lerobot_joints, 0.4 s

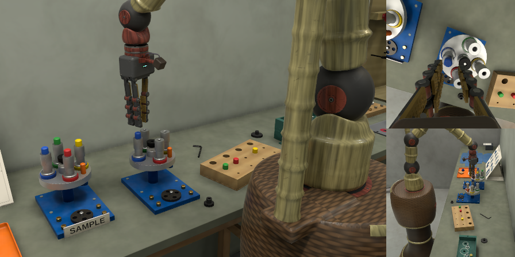R joints -22 7 31 96 0 46 0, 523 203 234, 0 -1 -100, 38 -93 1, 28. Torso joints 268. Base. Camera -416 675 618, 76 -53 -37, -57 -82 1
{"j1.pos": -22.4, "j2.pos": 7.3, "j3.pos": 31.0, "j4.pos": 95.5, "j5.pos": -0.4, "j6.pos": 46.0, "j7.pos": 0.5, "grip.pos": 21, "t1.pos": 267.7, "forward.pos": 0.0, "left.pos": 0.0, "turn_left.pos": 0.0}

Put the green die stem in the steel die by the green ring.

{"j1.pos": -16.1, "j2.pos": 1.5, "j3.pos": 32.9, "j4.pos": 102.4, "j5.pos": -0.4, "j6.pos": 43.1, "j7.pos": -4.5, "grip.pos": 21, "t1.pos": 267.7, "forward.pos": -0.1, "left.pos": 0.2, "turn_left.pos": 0.0}
